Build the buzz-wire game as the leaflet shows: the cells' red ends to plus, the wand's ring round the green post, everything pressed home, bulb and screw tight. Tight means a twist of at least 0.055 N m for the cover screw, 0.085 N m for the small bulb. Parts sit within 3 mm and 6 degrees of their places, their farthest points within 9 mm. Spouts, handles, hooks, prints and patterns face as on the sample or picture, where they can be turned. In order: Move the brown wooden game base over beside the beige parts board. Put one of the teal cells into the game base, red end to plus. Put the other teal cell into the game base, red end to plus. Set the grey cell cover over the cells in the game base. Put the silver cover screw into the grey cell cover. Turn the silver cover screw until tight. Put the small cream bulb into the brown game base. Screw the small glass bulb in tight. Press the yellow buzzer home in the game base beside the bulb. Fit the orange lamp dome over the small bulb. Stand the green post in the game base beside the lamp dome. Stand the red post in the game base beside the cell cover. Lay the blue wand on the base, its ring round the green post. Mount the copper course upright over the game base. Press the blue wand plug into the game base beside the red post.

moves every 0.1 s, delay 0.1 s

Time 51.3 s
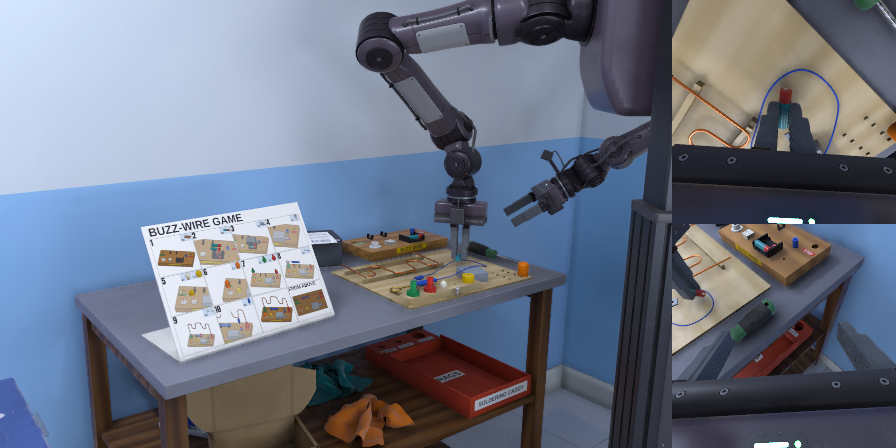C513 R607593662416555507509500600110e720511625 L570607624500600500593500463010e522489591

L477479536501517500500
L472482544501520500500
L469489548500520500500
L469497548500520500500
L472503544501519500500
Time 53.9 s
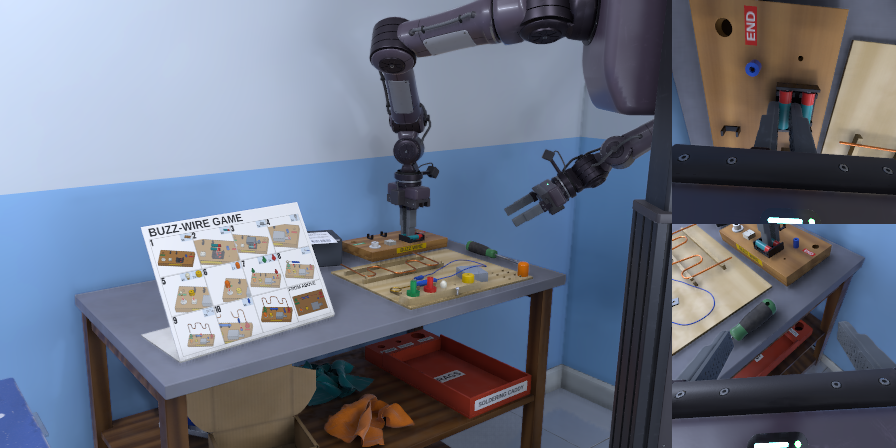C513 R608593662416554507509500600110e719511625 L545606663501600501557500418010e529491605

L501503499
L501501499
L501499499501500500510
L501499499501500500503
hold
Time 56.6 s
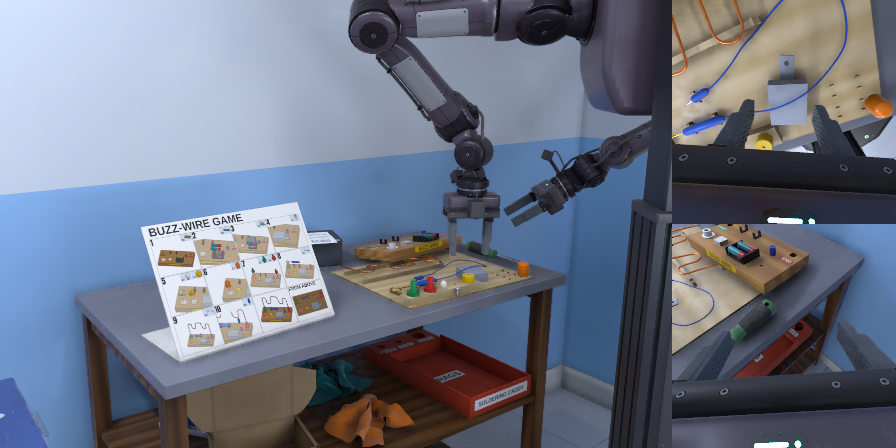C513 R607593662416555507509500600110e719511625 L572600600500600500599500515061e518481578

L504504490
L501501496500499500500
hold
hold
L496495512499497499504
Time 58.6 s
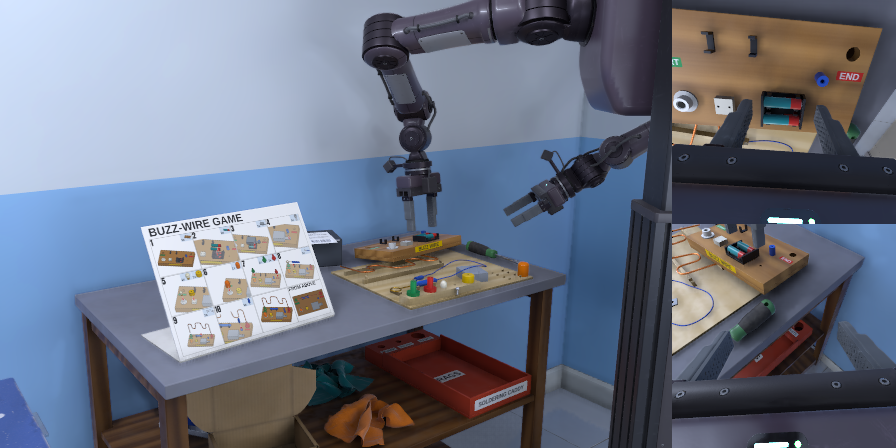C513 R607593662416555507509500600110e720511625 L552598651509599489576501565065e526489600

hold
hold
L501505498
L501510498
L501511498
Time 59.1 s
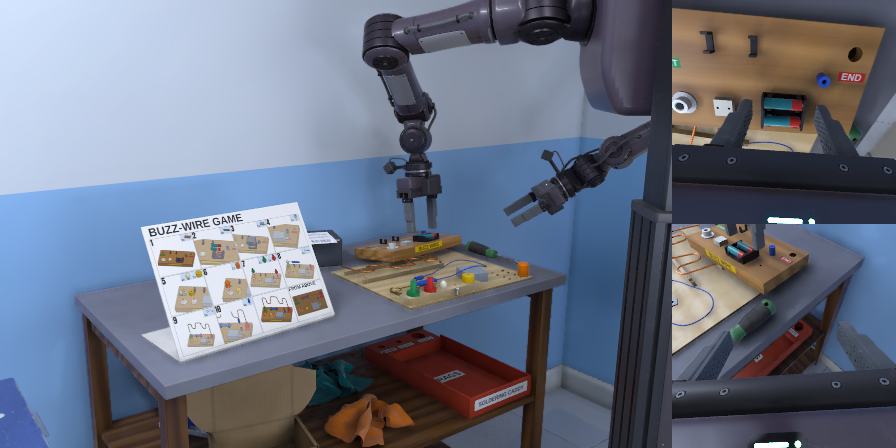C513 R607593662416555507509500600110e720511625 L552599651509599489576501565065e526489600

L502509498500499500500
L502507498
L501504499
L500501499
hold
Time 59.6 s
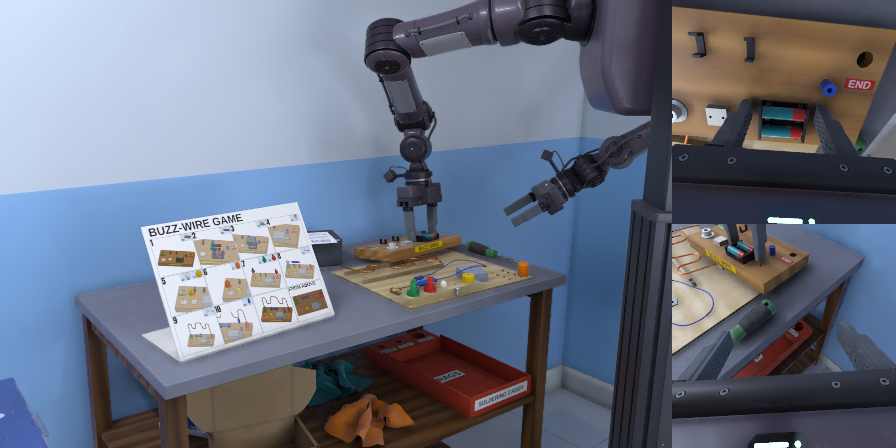C513 R607593662416555507509500600110e720511625 L553604651509599489575501566065e527491601

L501499499500500500477
hold
hold
hold
hold
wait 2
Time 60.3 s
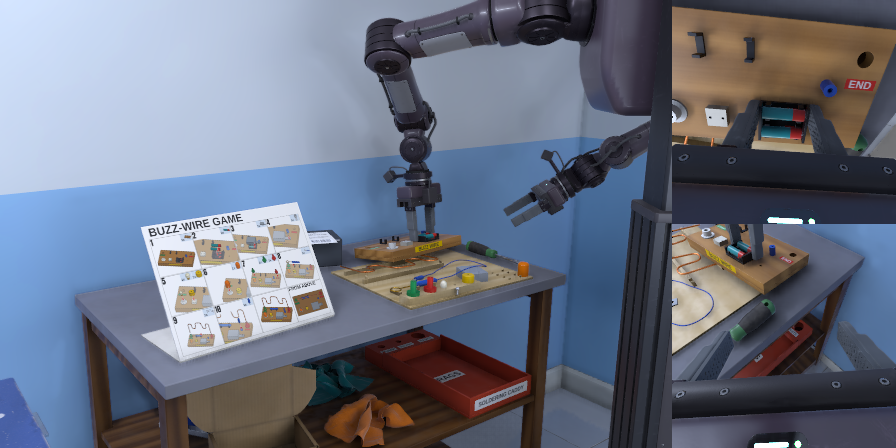C513 R607593662416555507509500600110e720511625 L553604651509599489575501566050e527491601

hold
L500491501503501502500
L498484504505503503500
L494479510506503505500
L492480514506504505500
L490485518505504504500e502495507
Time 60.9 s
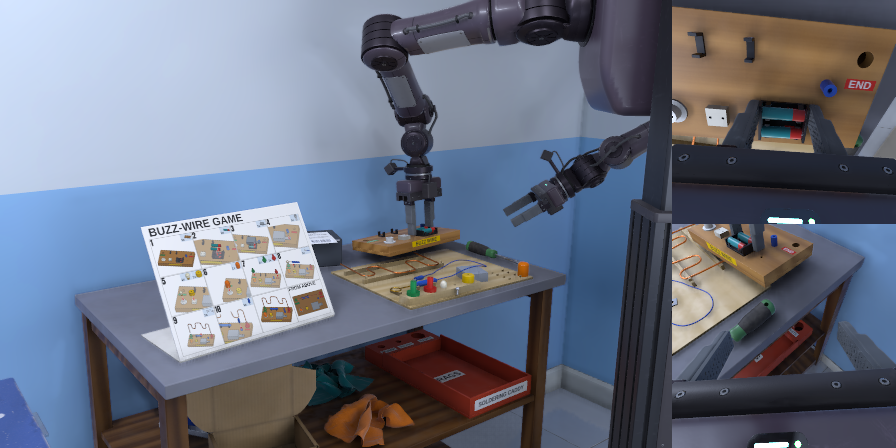C513 R607593662417555507509500600110e720511625 L551599653505600495577500563050e525489599

L490493520503504503500
L491504518501503502500
L493511513500502502500
L495513507
L498511503501501501500
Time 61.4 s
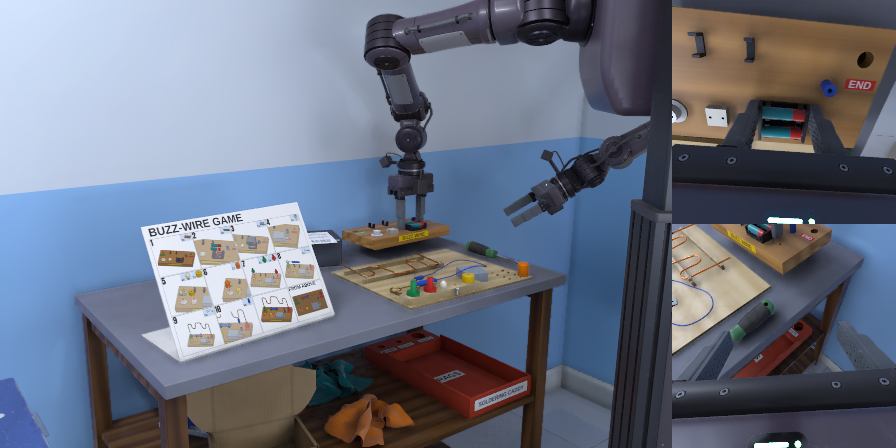C513 R607594662417555507509500600110e720511625 L546600663501600499581500558050e527489603

L500510499
L501507499500500501500
L501504499
L500501499
hold
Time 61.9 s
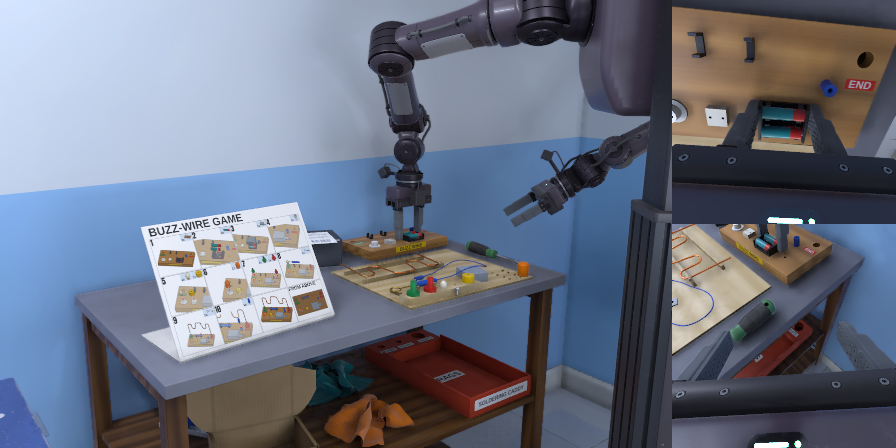C513 R607593662417555507509500600110e720511625 L545606664501600499582500558050e529493606

L501500499500500500514
hold
hold
hold
hold
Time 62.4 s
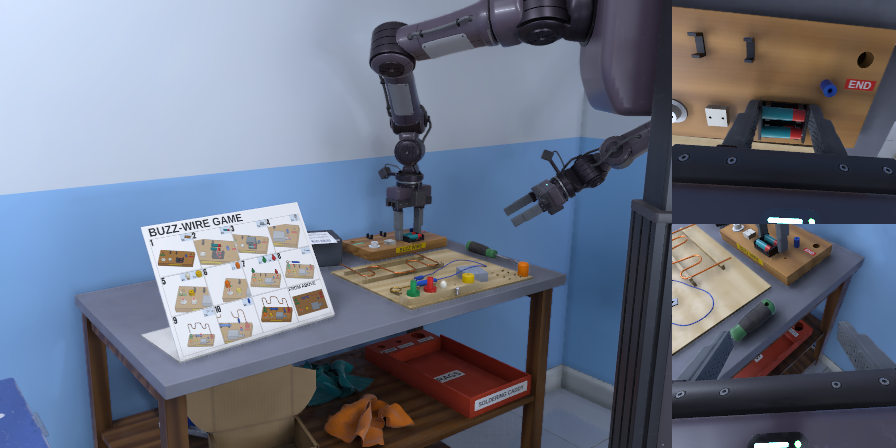C513 R607593662416554507509500600110e720511625 L545607664500600499582500558050e530493606

hold
hold
hold
hold
L501491499
L502482496500500500497
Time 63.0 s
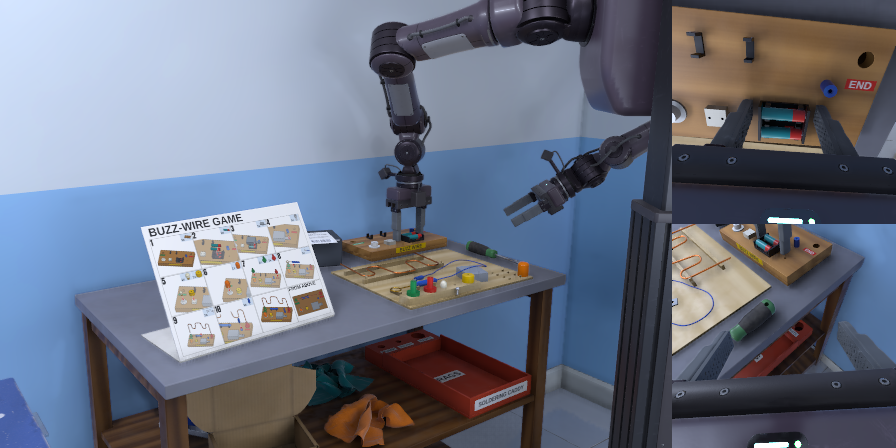C513 R607593662416555507509500600110e720511625 L545607664500600499582500558064e530493606

L508480482500502500500
L514482465500505500500
L519484453500507500500
L522487447500508500500
L524491445500508500500
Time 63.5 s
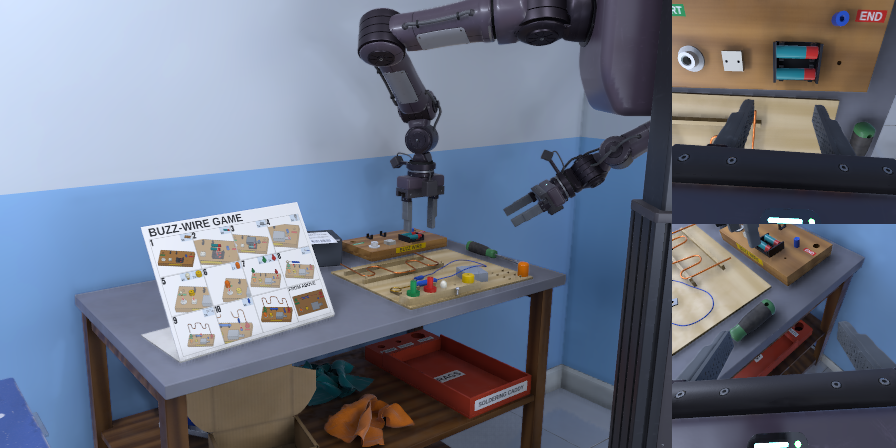C513 R607593662416554507509500600110e720511625 L552597648500600500586500551061e523487595

L524494444500508500500
L524498443500508500500
L524502444500508499500
L524505445500509499500
L524508445500508500500
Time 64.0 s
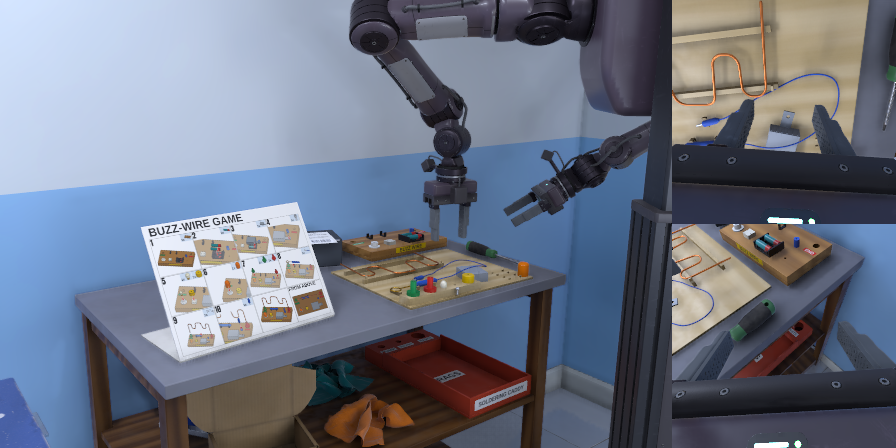C513 R607593662416554507509500600110e720511625 L564596617500600500593500537061e519481580

L521510451500507500500
L518511458500506500500
L513510470500505500500
L508507481
L504504490500501500500
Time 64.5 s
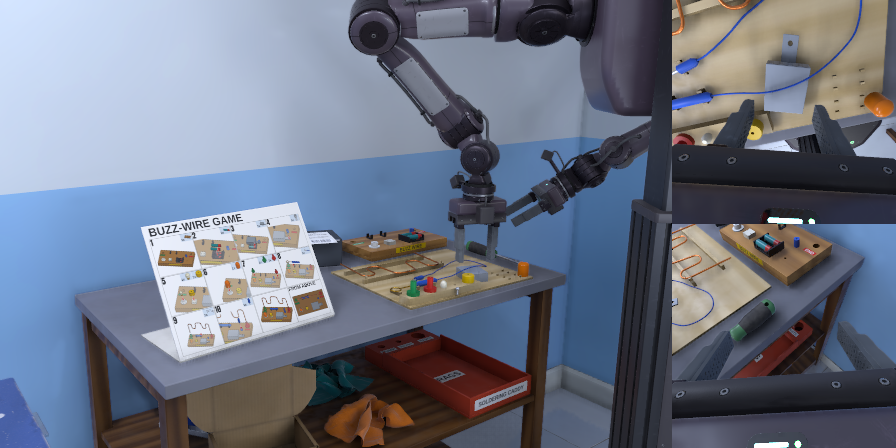C513 R607593662416555507509500600110e719511625 L574602596500600500597500526061e518482577

hold
hold
hold
L500506500
L500513500
L501515499
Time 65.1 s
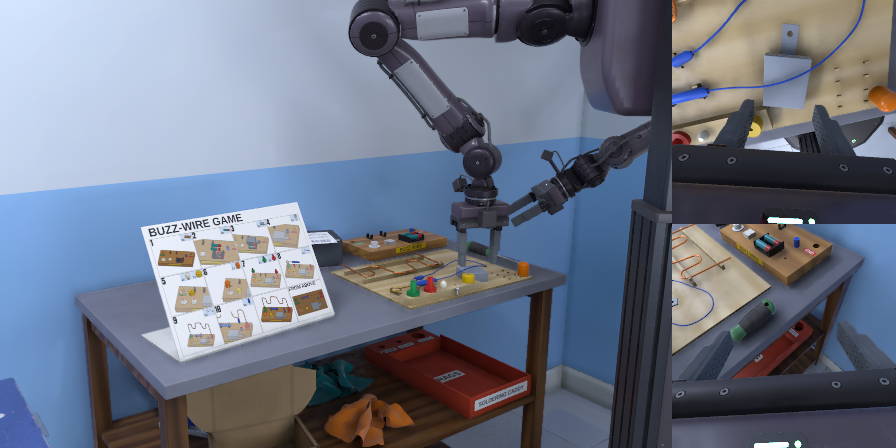C513 R607593662416554507509500600110e719511625 L574604594500600500597500525061e518483578

L501513499
L501510499e502506509
L500506499e502503508
L500502500
hold
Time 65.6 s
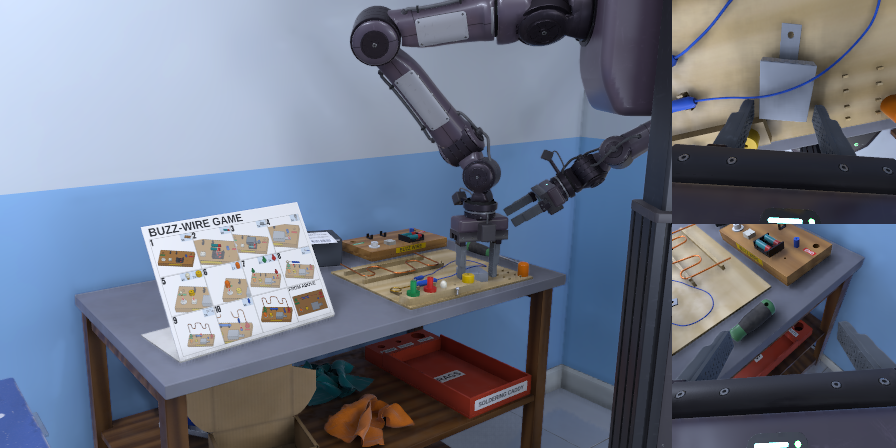C513 R607593662416555507509500600110e719511625 L574610594500600500597500525061e520487583

hold
L501499499500501500484
hold
L501500499500500500500
hold
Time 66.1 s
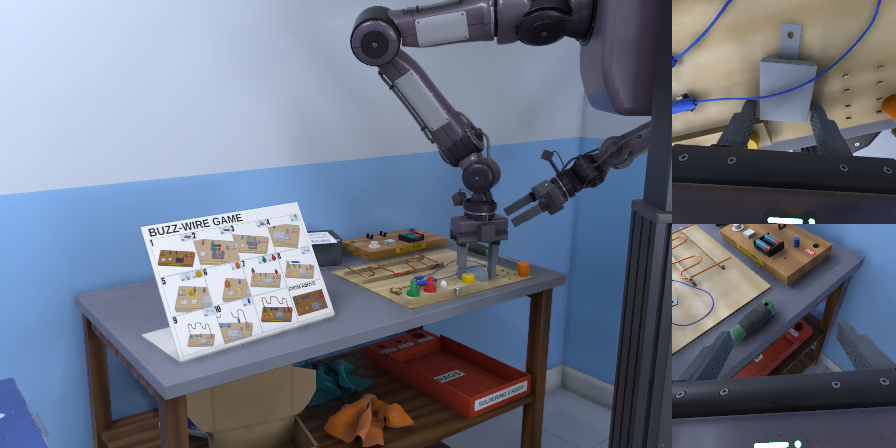C513 R607593662416555507509500600110e719511625 L574610594500600500597500524049e520487583

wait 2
L503496500
L506493501
L513492500
L520493497
L523495491
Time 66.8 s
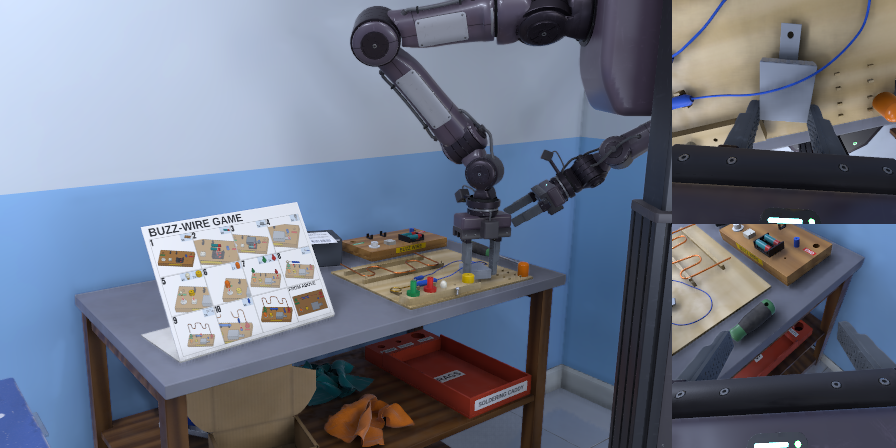C513 R607593662416555507509500600110e719511625 L577608594500600500597500525048e520487584

L524496485
L522497482
L519495482
L513489485
L507483491
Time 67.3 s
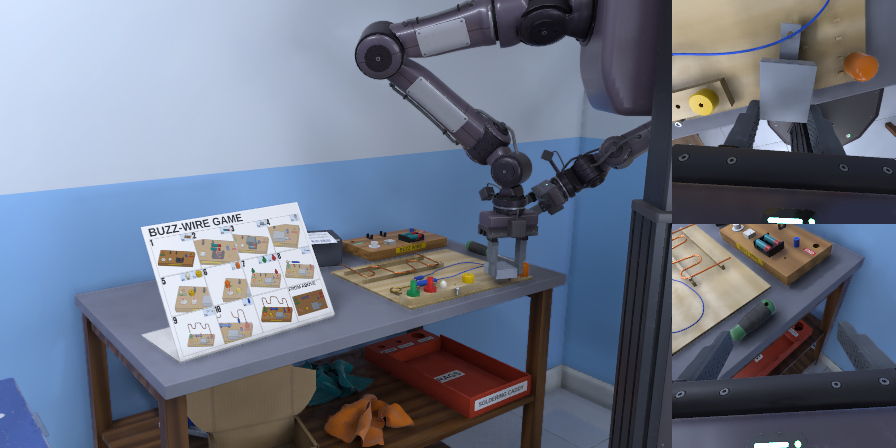C513 R607593662416555507509500600110e720511625 L589606587500600500597500525048e522494589

L499478499
L492475508500501500500
L486478518500507500500
L481484528500514500500
L475487538500519500500
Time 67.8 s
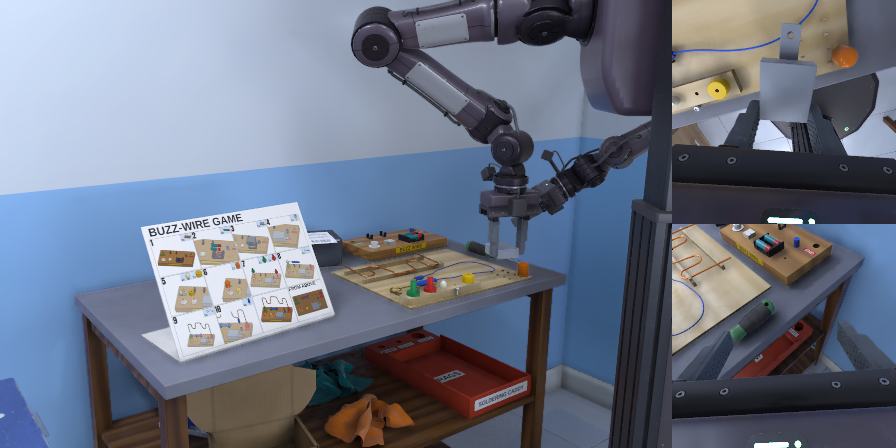C513 R607593662416554507509500600110e719511625 L587595590501600500598499520048e520486583

L471488545500522500500
L469491547500523500500
L469495548500523501500
L469498548500523501500
L469500549500524500500
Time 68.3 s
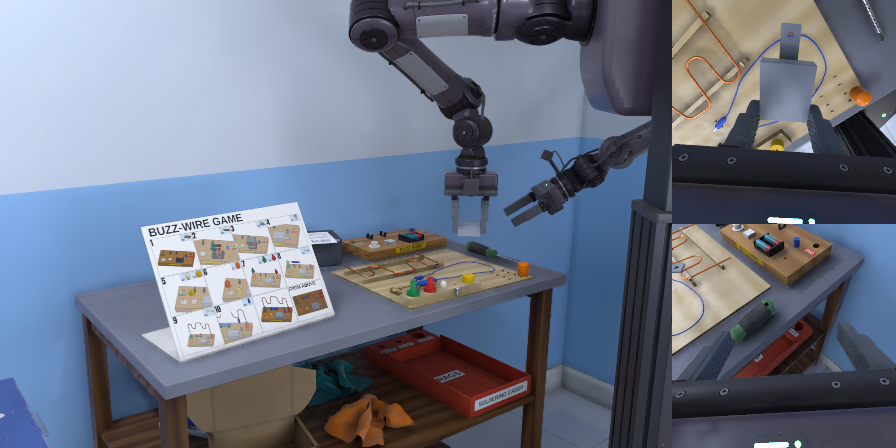C513 R607593662416555507509500600110e719511625 L571590614501600499598499480048e518480579

L469503549501524500500
L469506548501523501500
L469510547500523501500e507508527
L470513546500524500500e509508529
L474514542501522500500
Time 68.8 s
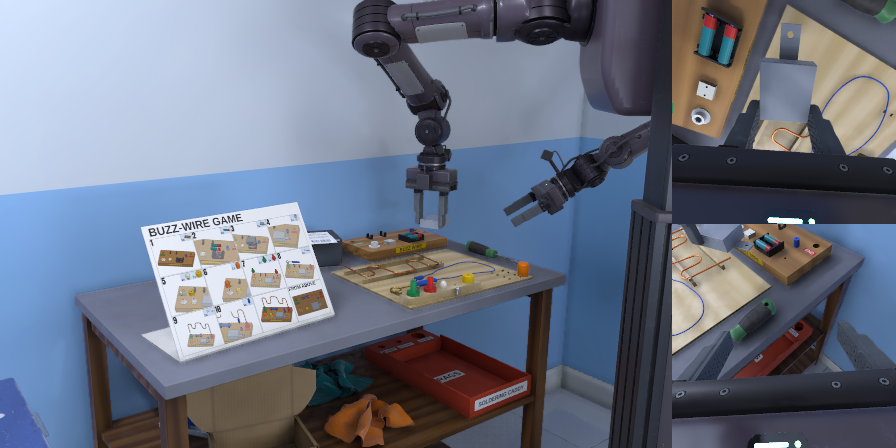C513 R607593662417555507509500600110e720511625 L553593641500600498579499439048e521483588

L478515533501518501500
L484512523501513501500
L490508514501508501500
L496503506501504501500
hold
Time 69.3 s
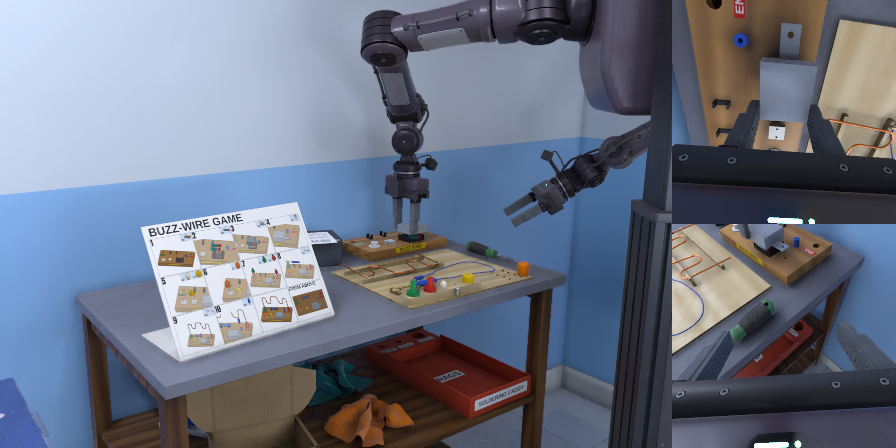C513 R607594662417555507509500600110e720511625 L542600658500600499558499418048e525488600

L500499499500500500500
hold
L501499499
hold
hold
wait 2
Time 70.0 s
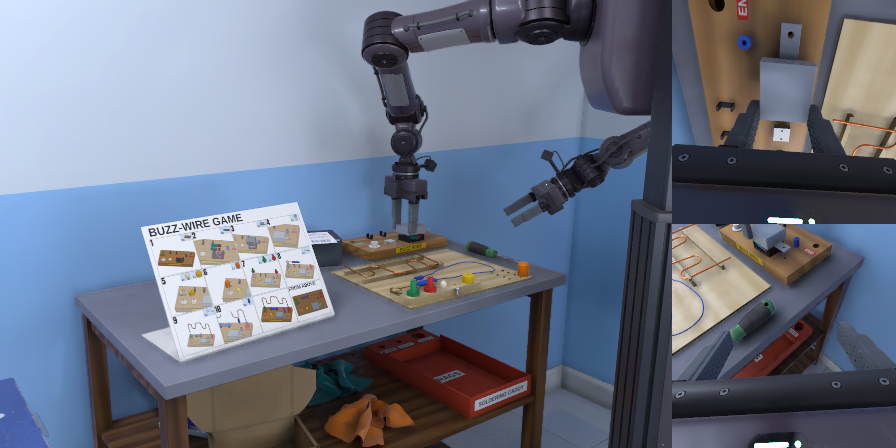C513 R607593662416555507509500600110e720511625 L542600658500600499557500418048e525488600

L501499498
hold
L501498499
hold
L501500499
L501502499
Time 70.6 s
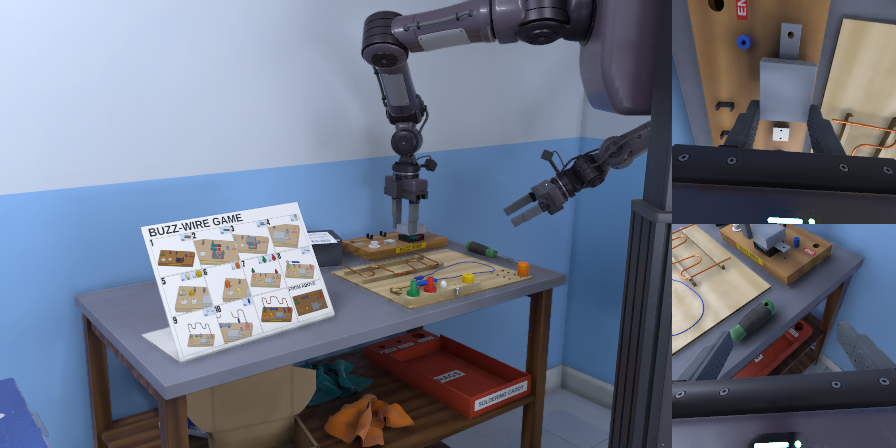C513 R607593662416555507509500600110e720511625 L542600658500600499557500418048e525488600

L501504499501500499500
L501506499
L500506499500500500500
L500506499
L501505499
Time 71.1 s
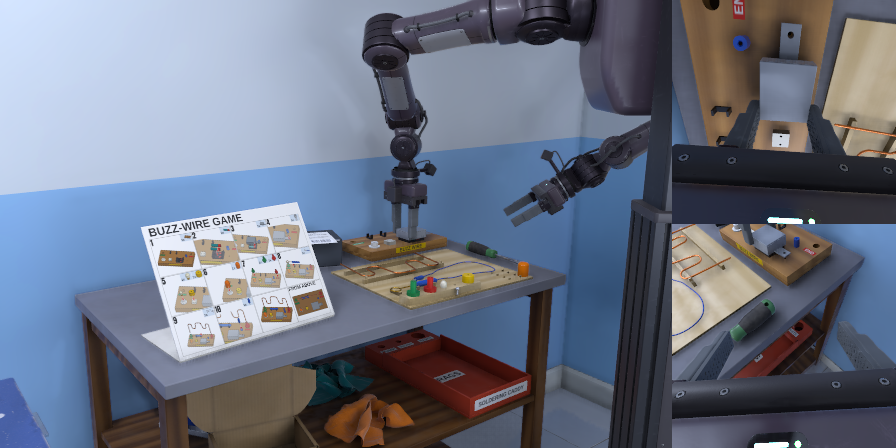C513 R607593662416555507509500600110e720511625 L542604658500600500557500418048e526489600

L502504499
L501503499
hold
hold
hold
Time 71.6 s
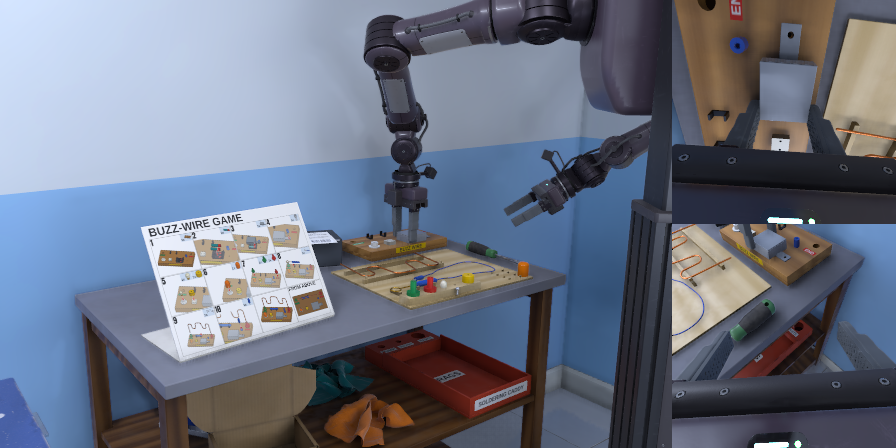C513 R607593662416554507509500600110e720511625 L542605658500600500557500418048e526490601

L500500499
L501499499500500500511
hold
hold
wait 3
L500491499
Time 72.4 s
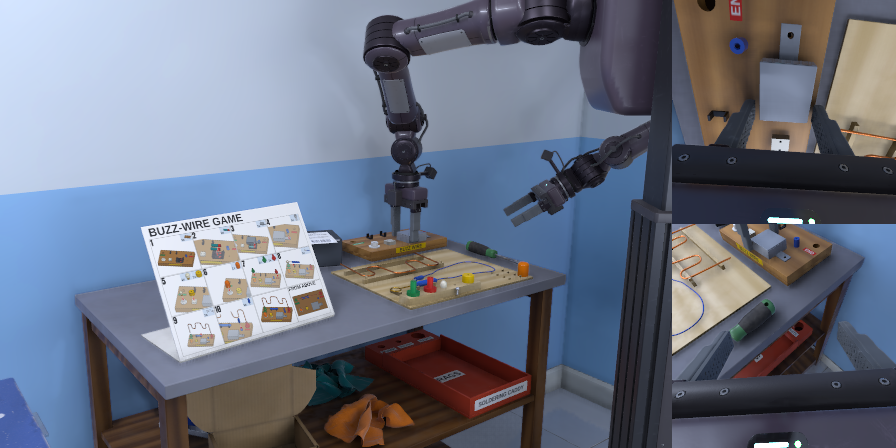C513 R607593662416555507509500600110e720511625 L543605658500600500557500418059e526490601

L501484496500499500460
L505479482500491500460
L508478465500482500460
L511478450500475500465
L514480442500472500500
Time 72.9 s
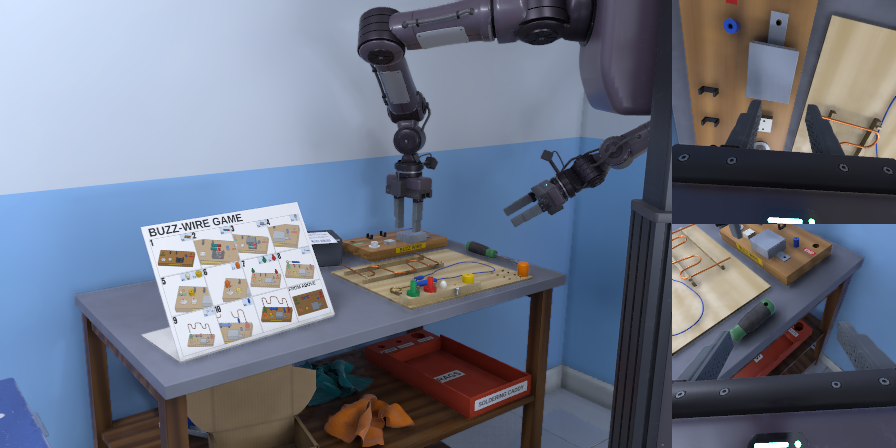C513 R607594662416554507509500600110e720511625 L544597651500600500568500426039e522486593

L515484438500471500500
L515488437500470500500
L515493437500470499500e496482459
L515497436500471499500e500484461
L515500436500470500500e503482464
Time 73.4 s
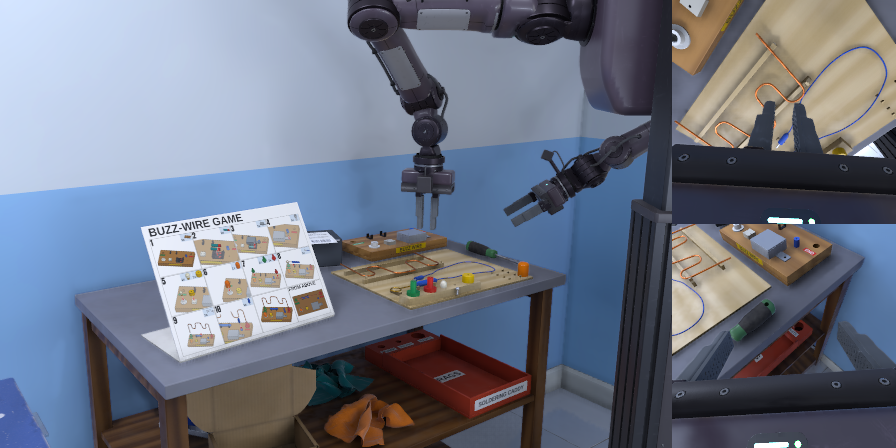C513 R607594662416554507509500600110e720511625 L551590617500600500596500473018e517474569

L515503436499470500500e505482468
L515509438500471499500
L514515440500472500500
L512522448500473500500e498496511
L509526459500476500500e494508530
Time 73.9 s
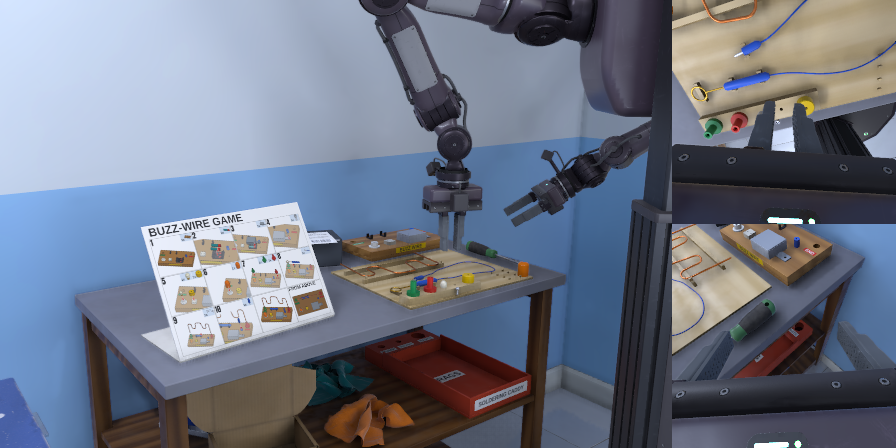C513 R607593662416554507509500600110e720511625 L559594583500600500596500529018e520465553

L505525475500483500500e494517533
L503520489500489500500e496518524
L502511496e498510513
L501503498501498500500
hold
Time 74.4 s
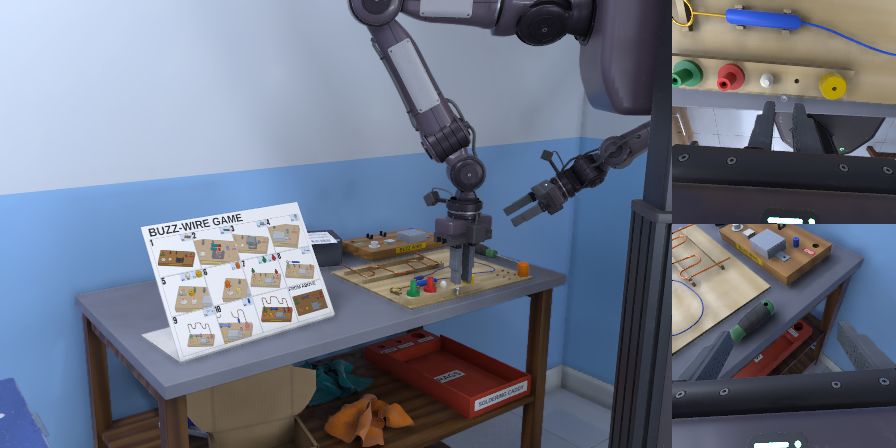C513 R607594662417555507509500600110e719511625 L562605571500600500584500555018e518472567

hold
hold
hold
L500500501
hold
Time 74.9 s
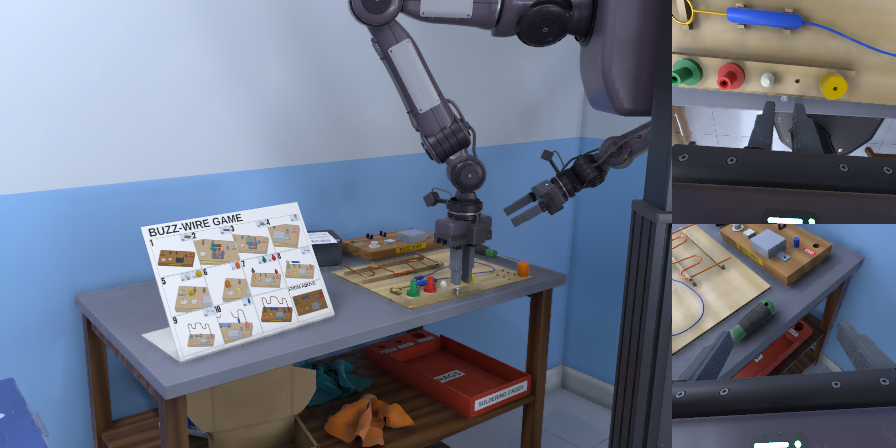C513 R607593662416555507509500600110e720511625 L562605571500600500583500556018e518472567

L501500500
hold
hold
L500503499
L500506499500501500500
L500506499
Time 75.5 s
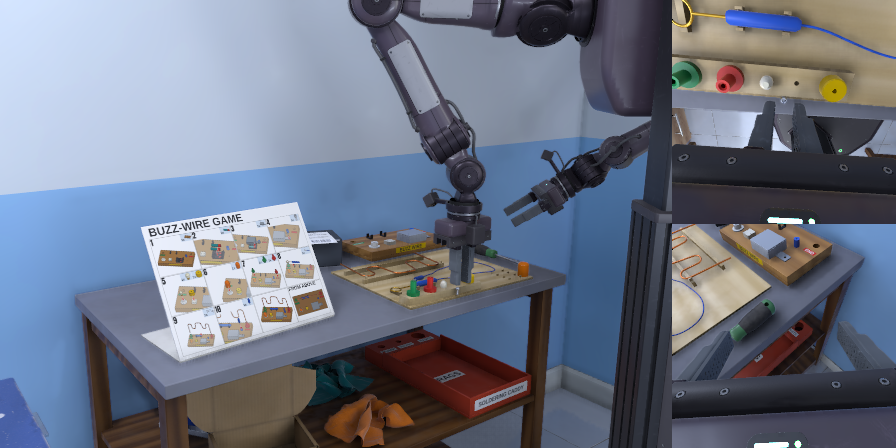C513 R607593662416554507509500600110e720511625 L561606571500600500583500556018e518473567

L500506499
L501504499
L501502499
hold
hold
